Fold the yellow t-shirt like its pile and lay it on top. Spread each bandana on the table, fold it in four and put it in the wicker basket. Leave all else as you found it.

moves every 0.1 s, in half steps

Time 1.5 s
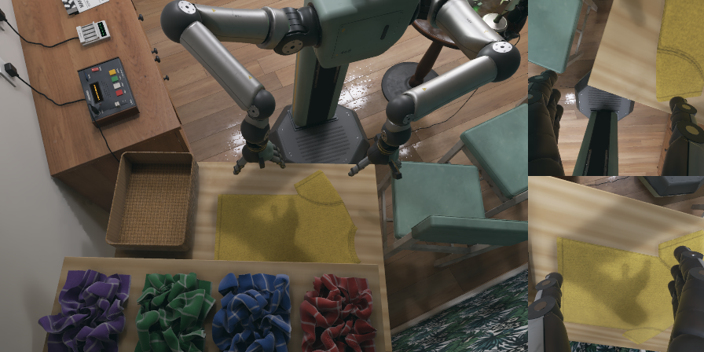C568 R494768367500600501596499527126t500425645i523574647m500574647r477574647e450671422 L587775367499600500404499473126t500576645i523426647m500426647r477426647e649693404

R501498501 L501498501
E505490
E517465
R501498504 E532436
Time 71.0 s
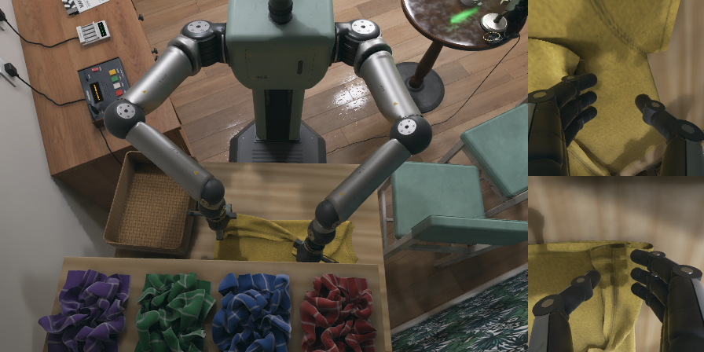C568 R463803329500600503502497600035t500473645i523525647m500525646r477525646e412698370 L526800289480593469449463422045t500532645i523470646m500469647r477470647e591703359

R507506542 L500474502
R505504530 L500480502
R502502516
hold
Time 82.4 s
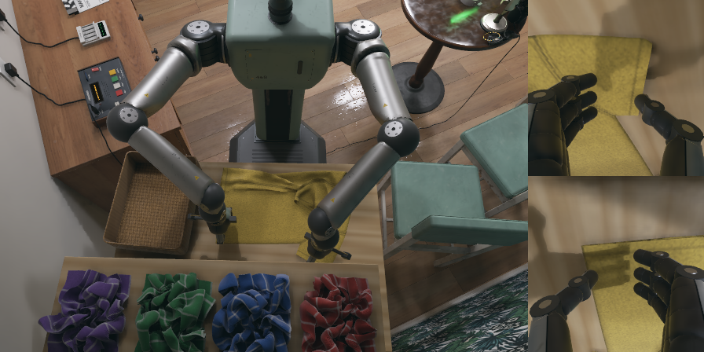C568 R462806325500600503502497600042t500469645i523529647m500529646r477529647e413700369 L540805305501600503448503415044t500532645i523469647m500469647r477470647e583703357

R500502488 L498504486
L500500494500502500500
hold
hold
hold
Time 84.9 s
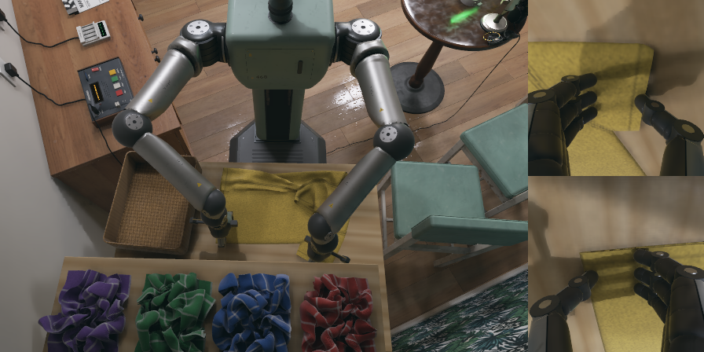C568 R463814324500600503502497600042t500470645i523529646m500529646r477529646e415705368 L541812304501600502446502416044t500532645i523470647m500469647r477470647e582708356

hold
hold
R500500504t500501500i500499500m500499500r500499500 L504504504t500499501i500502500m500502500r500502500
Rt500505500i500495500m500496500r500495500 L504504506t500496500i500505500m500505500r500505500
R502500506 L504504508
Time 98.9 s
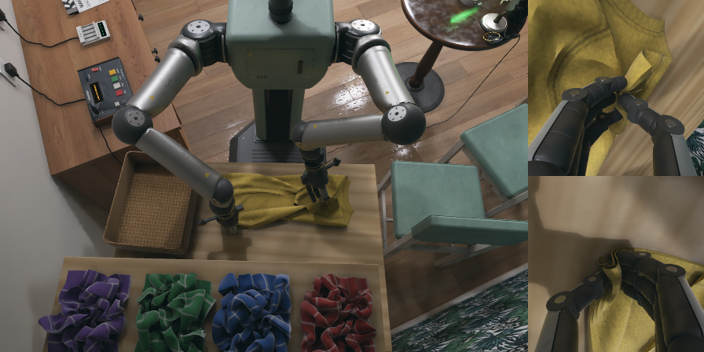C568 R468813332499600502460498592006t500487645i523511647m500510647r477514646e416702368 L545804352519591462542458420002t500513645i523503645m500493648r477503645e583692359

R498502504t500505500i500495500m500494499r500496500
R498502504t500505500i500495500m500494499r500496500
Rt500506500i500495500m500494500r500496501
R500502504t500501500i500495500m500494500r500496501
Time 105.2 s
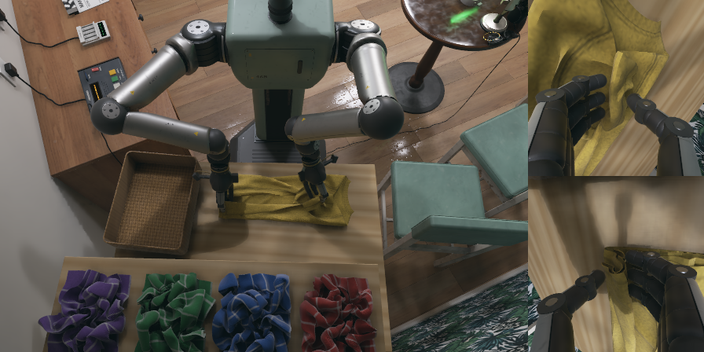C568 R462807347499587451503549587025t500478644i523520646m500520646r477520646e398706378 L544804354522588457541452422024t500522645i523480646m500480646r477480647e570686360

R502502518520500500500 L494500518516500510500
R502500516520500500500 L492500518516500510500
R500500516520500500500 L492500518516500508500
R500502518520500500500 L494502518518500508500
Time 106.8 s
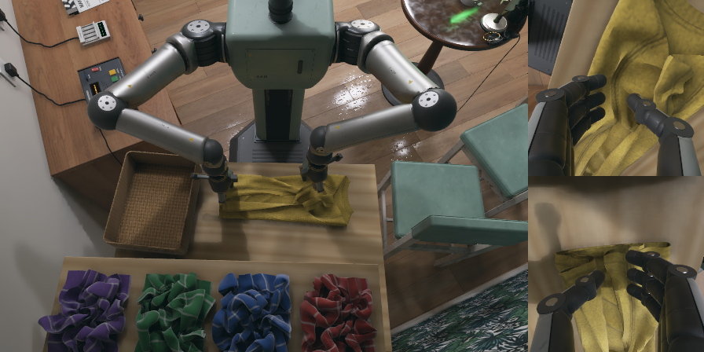C568 R463804359501600500503500600025t500478644i523520646m500520646r477520646e399700379 L540801366500600500536500407024t500522645i523480646m500480646r477480647e600685366

R502448492 L516452496500516500500e520464526
R502450488 L516454494500514500500e522468526
R502456488500500502500e510470502 L514462494500512500500
R502468492e508468502 L512470494500510500500
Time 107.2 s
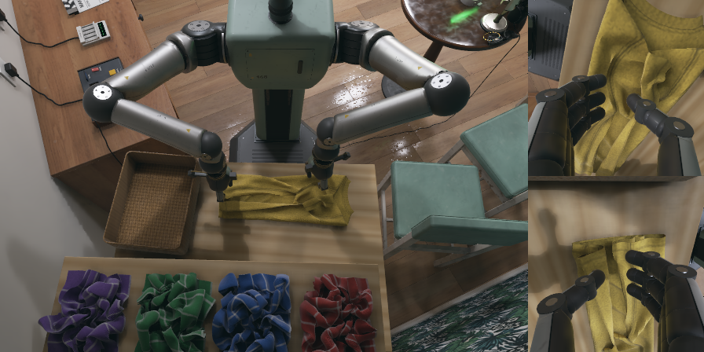C568 R463794356500600500503500600025t500478644i523520646m500520646r477520646e399694380 L543791364500600500526500403024t500522645i523480646m500480646r477480647e605678372

R502480496e506478502 L508480496
R500490498
R500496500
hold
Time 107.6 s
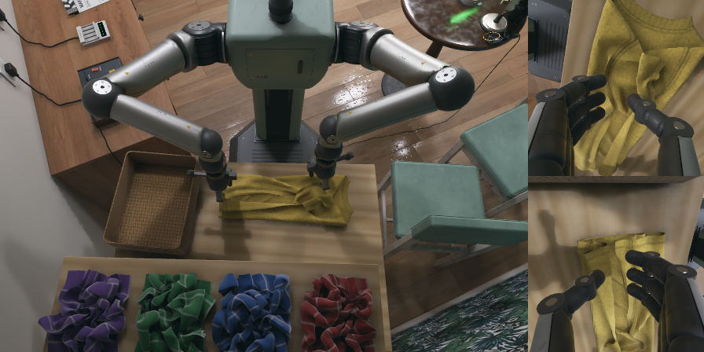C568 R463791355500600500503500600025t500478644i523520646m500520646r477520646e400691381 L544789363500600500524500403024t500522645i523480646m500480646r477480647e606676373

hold
L504500492
L506504480
L505508470498502500500
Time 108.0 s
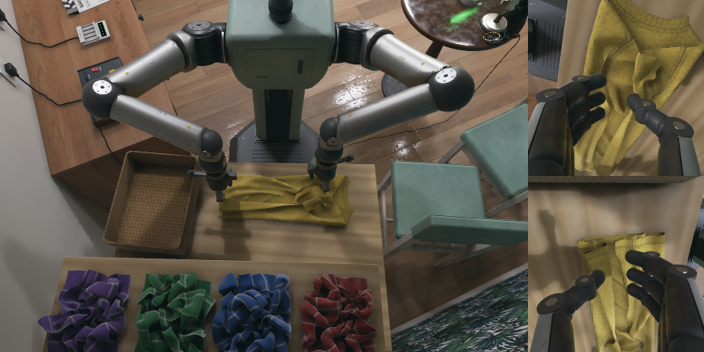C568 R463791355500600500503500600025t500478644i523520646m500520646r477520646e400691381 L545789361500600500524500403024t500522645i523480646m500480646r477480647e606677373

L505510460
L507512454498500498500
L509514450496500498500
L509518446494502500500
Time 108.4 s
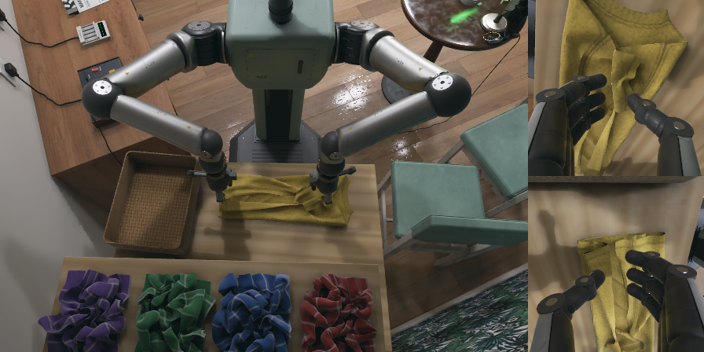C568 R463791355500600500503500600025t500478644i523520646m500520646r477520646e400691381 L546792351501600498523498403024t500522645i523480646m500480646r477480647e605680371

L509520442494502500500e498534484
L509524446496500498500e496536482
L509528452494500498500
L507530464
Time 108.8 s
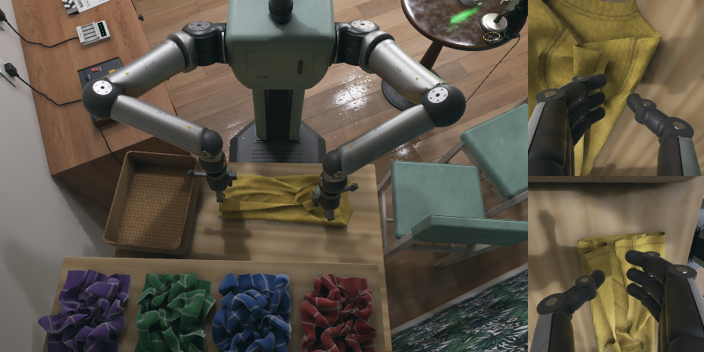C568 R463791355500600500503500600025t500478644i523520646m500520646r477520646e400691381 L548798338501600495522495403024t500522645i523480646m500480646r477480647e604686368

L506534474496502500500
L504538480e500538486
L504538484e502548486
L504530492e500536490
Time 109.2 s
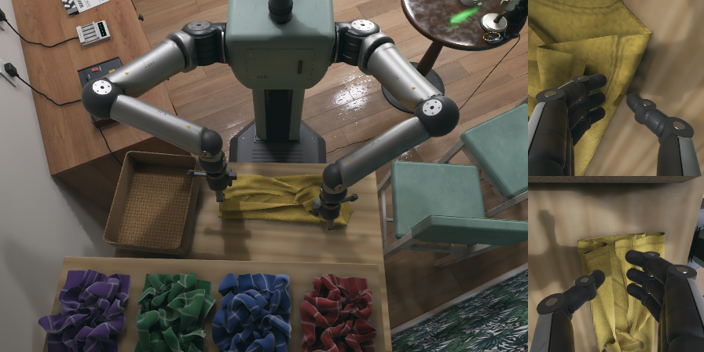C568 R463791355500600500503500600025t500478644i523520646m500520646r477520646e400691381 L549806333502600493521493403024t500522645i523480646m500480646r477480647e604694365

L502516500
L498504512
L494500526
L491498536
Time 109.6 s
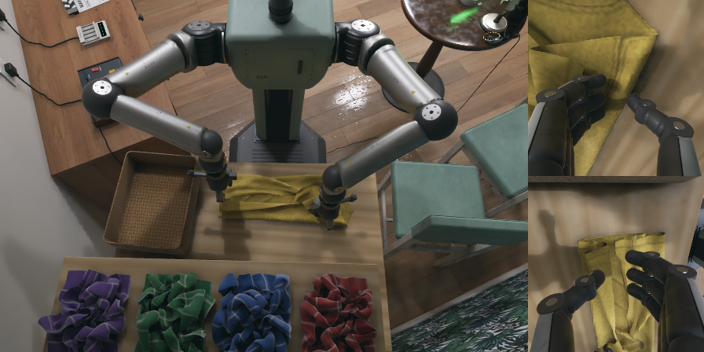C568 R463791355500600500503500600025t500478644i523520646m500520646r477520646e400691381 L549809335501600493521493403024t500522645i523480646m500480646r477480647e604696365

L489496544
L491496546
L491498546
L489496544
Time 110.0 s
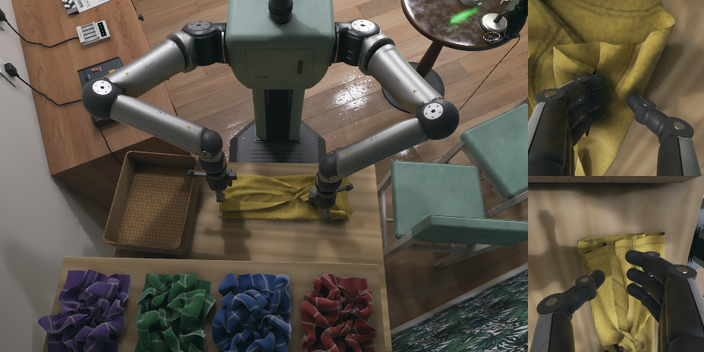C568 R463791355500600500503500600025t500478644i523520646m500520646r477520646e400691381 L546808344501600493521493403024t500522645i523480646m500480646r477480647e605696365

L489496544
L489496546
L491496546e492494498
L493494542
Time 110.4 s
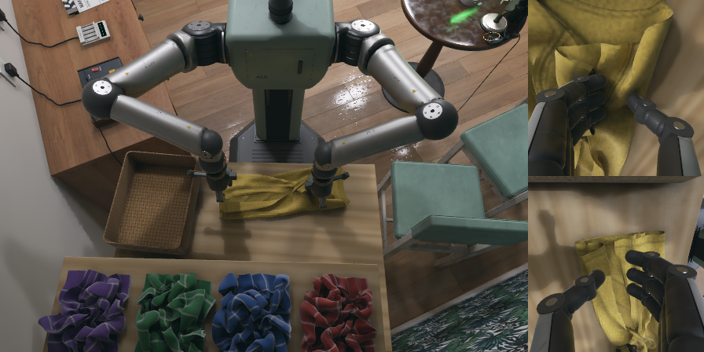C568 R463791355500600500503500600025t500478644i523520646m500520646r477520646e400691381 L544808354501600493521493403024t500522645i523480646m500480646r477480647e604695365

L495490540
L497480538
L499472536
L504466528502500500500
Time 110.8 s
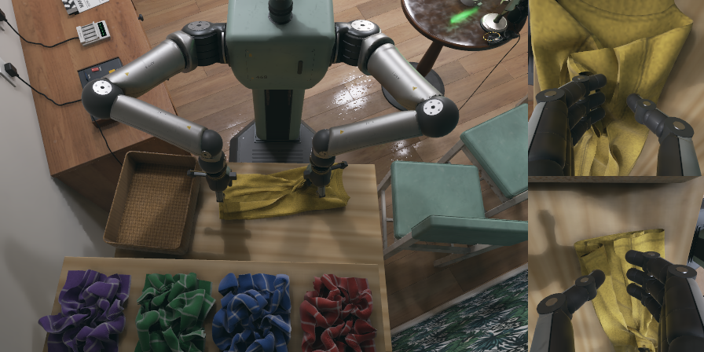C568 R463791355500600500503500600025t500478644i523520646m500520646r477520646e400691381 L543804362501600493521493403024t500522645i523480646m500480646r477480647e604693365

L514464522504502500500
L534460517504504500500
L552456513504504502500
L570452511504504502500e581474561
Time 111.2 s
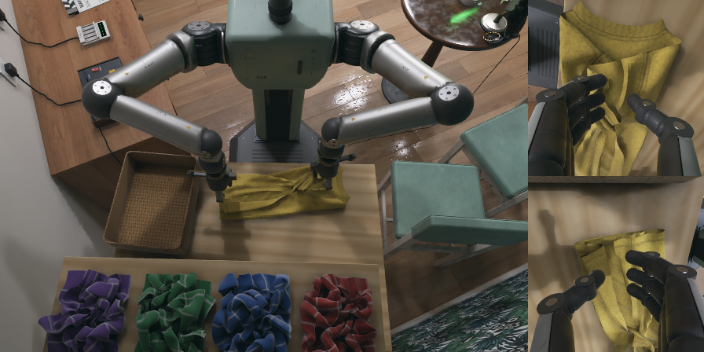C568 R463791355500600500503500600025t500478644i523520646m500520646r477520646e400691381 L550795366501600495519495402024t500522645i523480646m500480646r477480647e614688372

L584452511506504500500e585480573
L586458509506504500500e585492579
L586462507504504500500e581504581
L584466507504504500500e571510579
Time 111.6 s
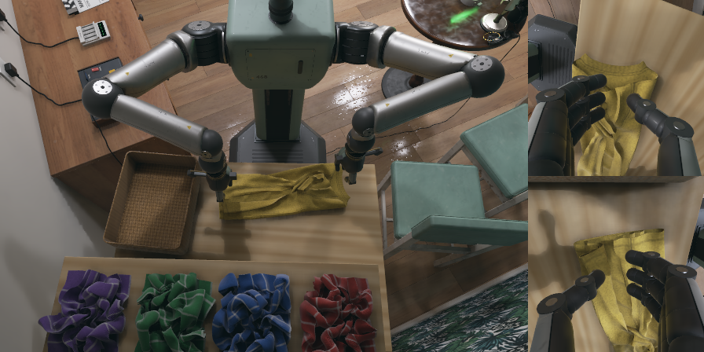C568 R463791355500600500503500600025t500478644i523520646m500520646r477520646e400691381 L569786367500600498516498401024t500522645i523480646m500480646r477480647e633685390

L578474507e559516571
L574478507e551522567
L572478507e543526563
L574480507e539530563
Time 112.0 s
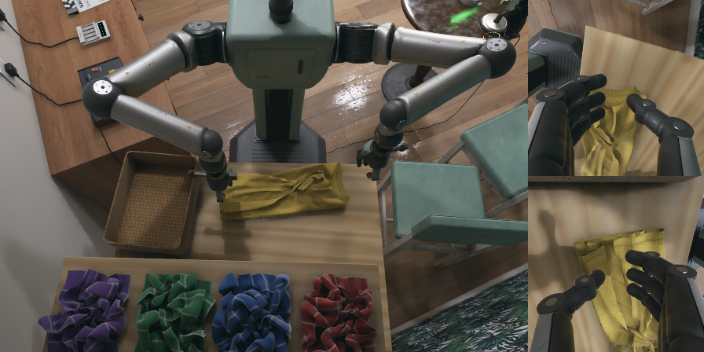C568 R463791355500600500503500600025t500478644i523520646m500520646r477520646e400691381 L586781368499600500515500401024t500522645i523480646m500480646r477480647e646691407

L574482505e533530559
L568486505e523514554
L562488503e513492548
L548490501e507488534
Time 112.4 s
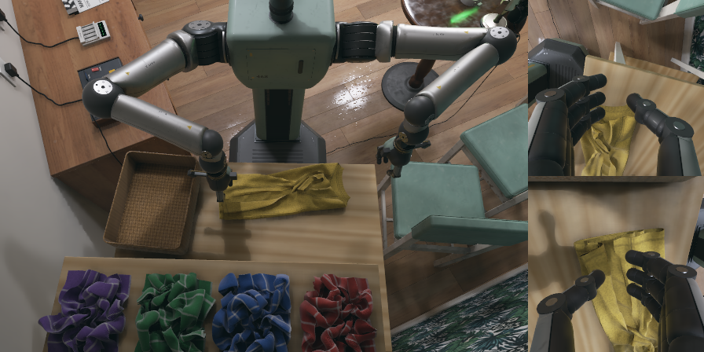C568 R463791355500600500503500600025t500478644i523520646m500520646r477520646e400691381 L600778369499600500515500401024t500522645i523480646m500480646r477480647e652695420

L522494502
L506498502
hold
hold
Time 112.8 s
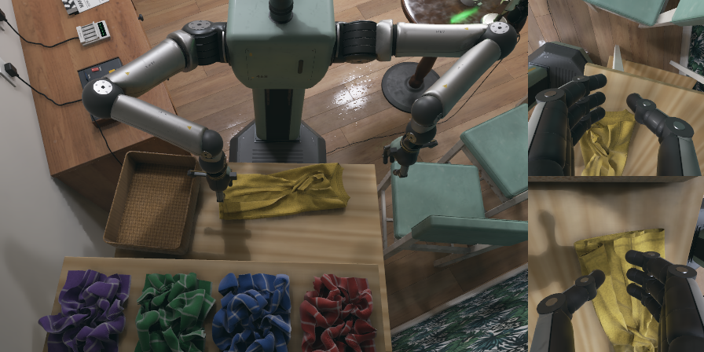C568 R463791355500600500503500600025t500478644i523520646m500520646r477520646e400691381 L605777369500600500515500401024t500522645i523480646m500480646r477480647e653695422

hold
hold
hold
L496496502
hold
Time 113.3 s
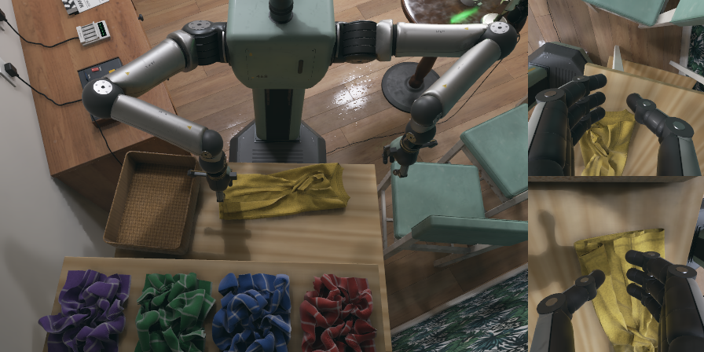C568 R463791355500600500503500600025t500478644i523520646m500520646r477520646e400691381 L605777369500600500515500401024t500522645i523480646m500480646r477480647e653694422

hold
hold
B497502500
B486508500
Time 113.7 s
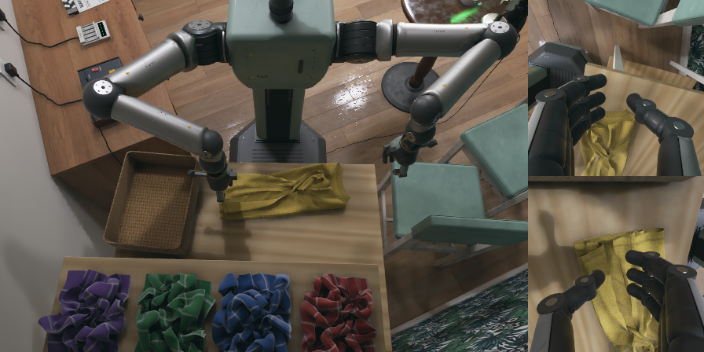C568 R463791356500600500503500600025t500478644i523520646m500520646r477520646e400691381 L605777369500600500515500401024t500522645i523480646m500480646r477480647e653694422

B472516500
B460522501
B456524501
B457524501
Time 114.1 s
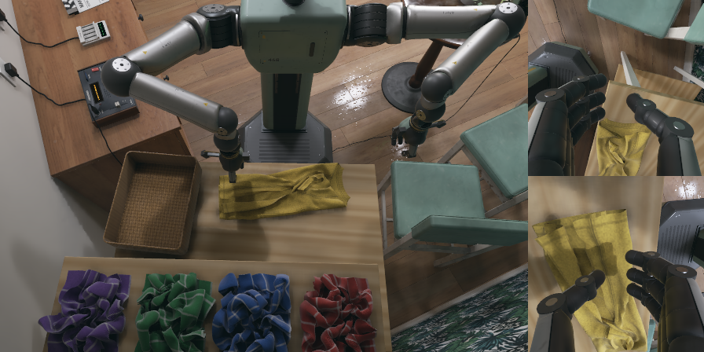C568 R473791371500600500503500600025t500478644i523520646m500520646r477520646e409691396 L614777385500600499515499401024t500522645i523480646m500480646r477480647e662695439

B465519501
B477512500
B491505500
hold
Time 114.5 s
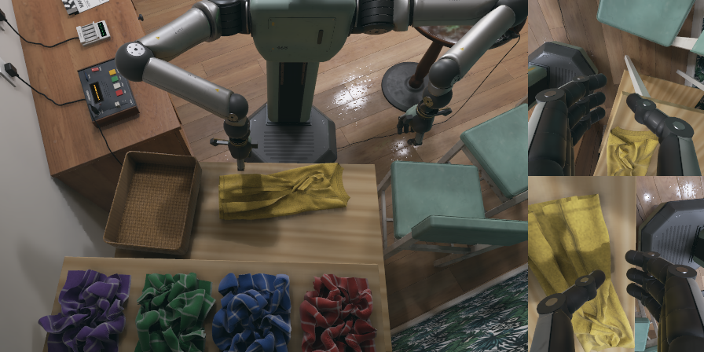C568 R479791382499600500503500600025t500478644i523520646m500520646r477520646e415691407 L621777396500600499516499401024t500522645i523480646m500480646r477480647e668694449

L496500498502502500500
hold
hold
hold
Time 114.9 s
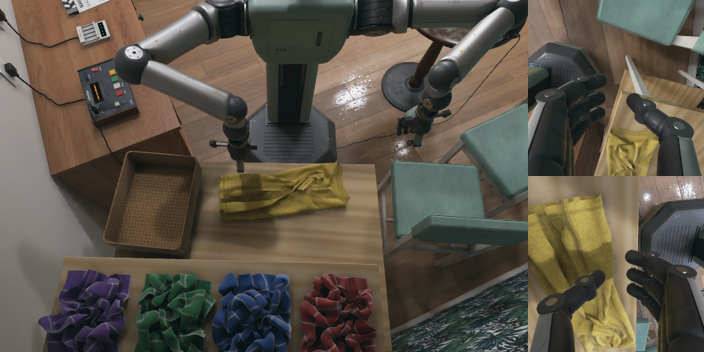C568 R479791381500600500502500600025t500478644i523520646m500520646r477520646e415691406 L620777395500600500515500401024t500522645i523480646m500480646r477480647e668694448

hold
hold
L496498500i500499500
L486500494t500504500i500496500m500496500r500496500
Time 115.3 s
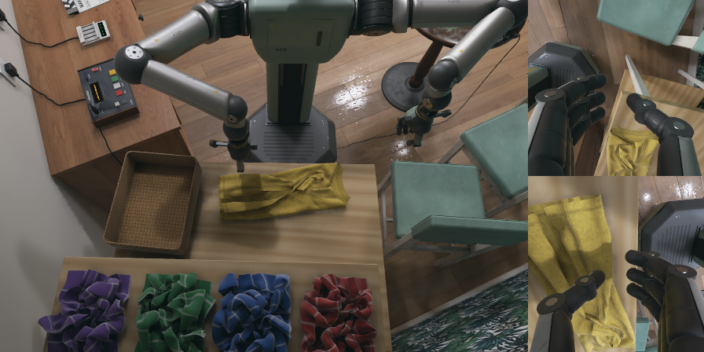C568 R479791381500600500502500600025t500478644i523520646m500520646r477520646e415691406 L620777395500600500515500401024t500522645i523480646m500480646r477480647e668694448

L472502488502500500500t500507500i500492500m500493500r500492500e483478462
L454504479504500500500t500510500i500490500m500490500r500489500e469462440
L438508469506500500500t500510500i500490500m500490500r500490500e455452423
L428510465506500502500r500493500e445454417
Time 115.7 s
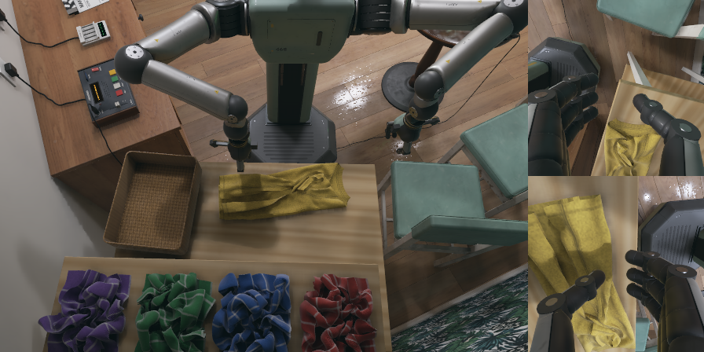C568 R479791381500600500502500600025t500478644i523520646m500520646r477520646e415691406 L609779389500600504515504401044t500531645i523470646m500470646r477470647e661686436

L422514465506500502500i500496500
L422514467506500502500e441486415
L422516469506500502500e445506419
L424518471506500502500e445506427
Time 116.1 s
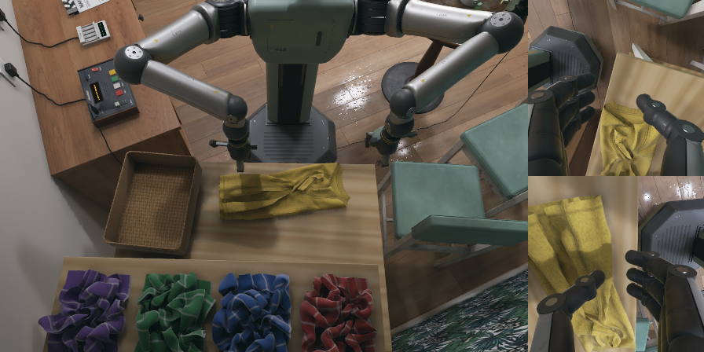C568 R479791381500600500502500600025t500478644i523520646m500520646r477520646e415691406 L591783382499600510515510402049t500534645i523467646m500467646r477467647e648682418

L424518471506500502500e437502431
L424518475506500502500e433502437
L422520477508500504500e433508441
L424522477510500502500
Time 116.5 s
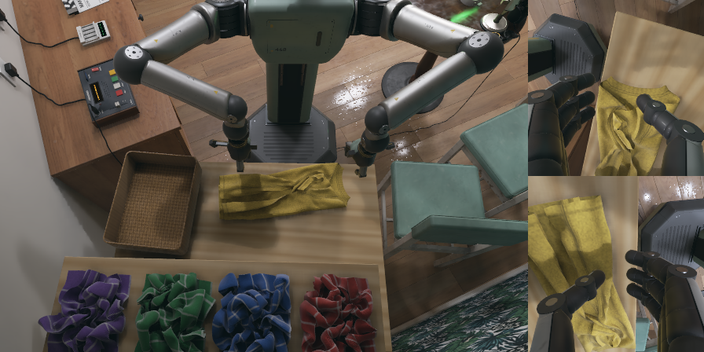C568 R479791381500600500502500600025t500478644i523520646m500520646r477520646e415691407 L576787377498599515514515402049t500534645i523467646m500467646r477467647e633683403

L424524479510500502500
L422528481510498504500
L422528483512500504500
L428528485512500502500
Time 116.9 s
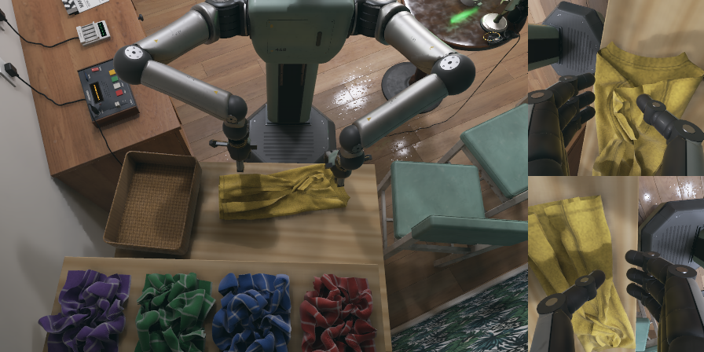C568 R479791381500600500502500600025t500478644i523520646m500520646r477520646e415691407 L556794372497597526514526404049t500534645i523467646m500467646r477467647e617688392

L432528487510500502500
L448524493506500502500e444522477
L466516496504500502500e462512487
L484506500
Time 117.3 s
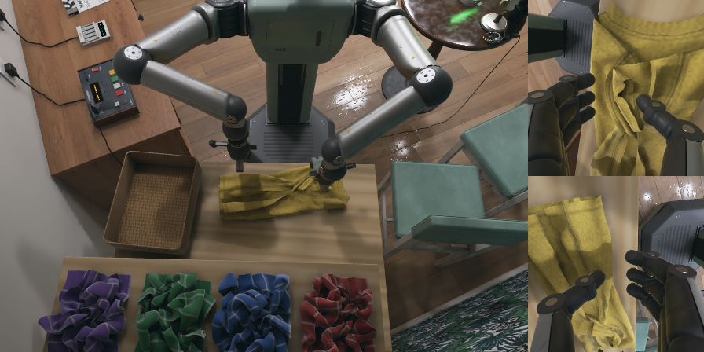C568 R479791381500600500502500600025t500478644i523520646m500520646r477520646e415691407 L546798370496595531514531406049t500534645i523467646m500467646r477467647e604693387

hold
hold
hold
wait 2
L504498502
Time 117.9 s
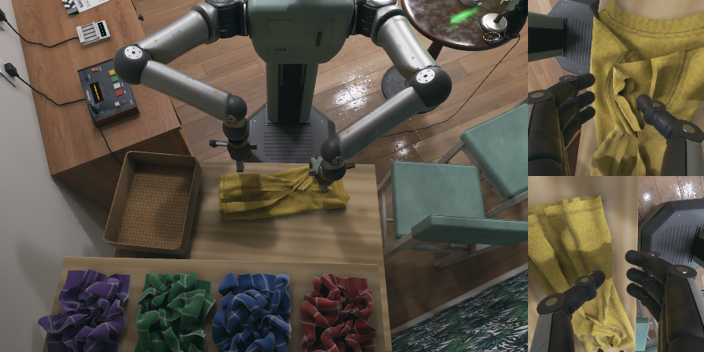C568 R479791381500600500502500600025t500478644i523520646m500520646r477520646e415691407 L546798370496595530514531406049t500534645i523467646m500467646r477467647e604693386

hold
hold
hold
E500499
E500492
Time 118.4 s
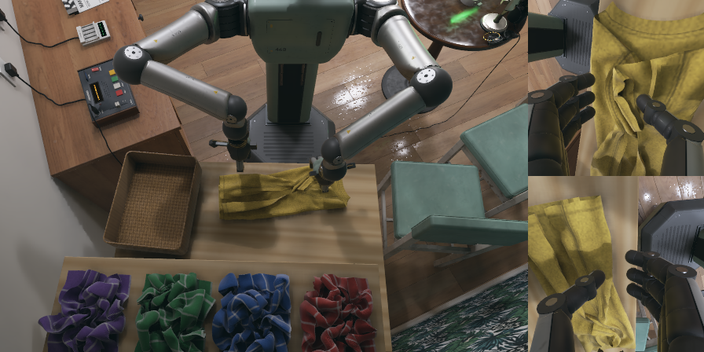C568 R479791381500600500502500600025t500478644i523520646m500520646r477520646e415691407 L546798370496595530514531406049t500534645i523467646m500467646r477467647e604693387

E500484
E500483
hold
hold
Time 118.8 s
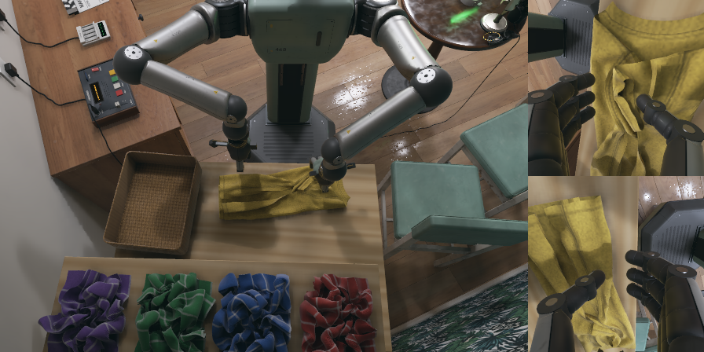C568 R479791381500600500502500600025t500478644i523520646m500520646r477520646e415691407 L546798370496595530514531406049t500534645i523467646m500467646r477467647e604693387

hold
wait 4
L502504502
L502510502
L502516502
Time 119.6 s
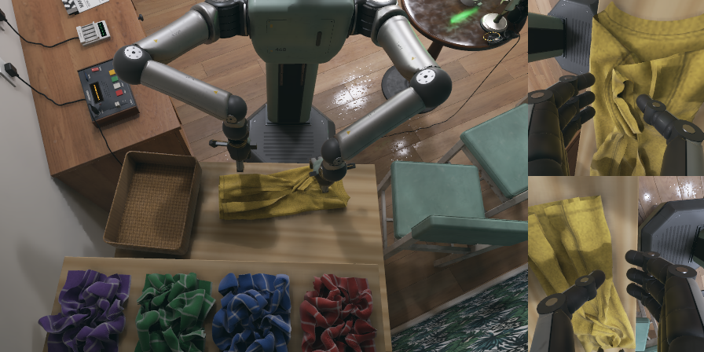C568 R479791381500600500502500600025t500478644i523520646m500520646r477520646e415691407 L546800370496595531514531406049t500534645i523467646m500467646r477467647e604694386

L502518502
L502520502
L502520504
L502518504
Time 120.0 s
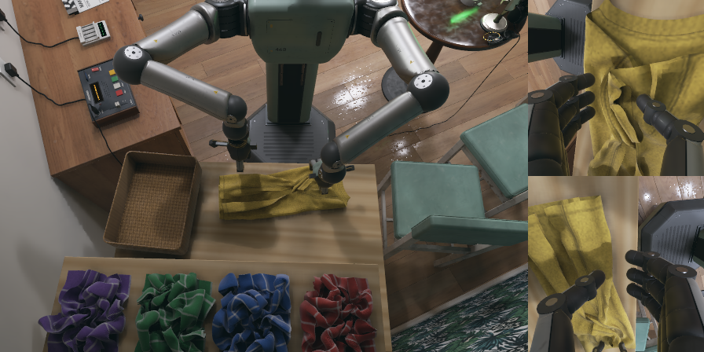C568 R479791381500600500502500600025t500478644i523520646m500520646r477520646e415691407 L546804371496595531514531406049t500534645i523467646m500467646r477467647e604697386

L504518502
L502516502
L502512504
L502506502
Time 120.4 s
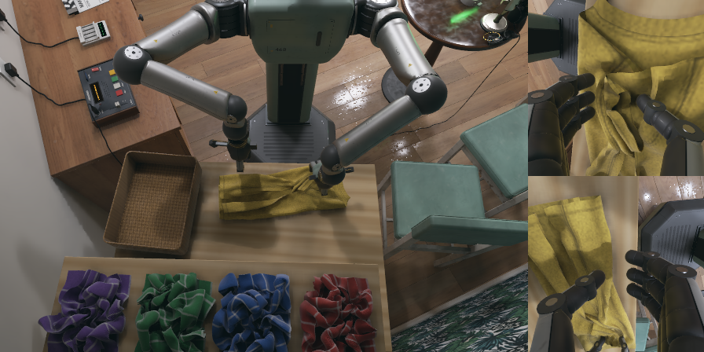C568 R479791381500600500502500600025t500478644i523520646m500520646r477520646e415691407 L547808371496595530514531406049t500534645i523467646m500467646r477467647e603699385

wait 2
Lt500501499
Lt500498500i500502500m500501500r500502500
L500500504t500495500i500505500m500505500r500505500
hold
Lt500495500i500505500r500505500
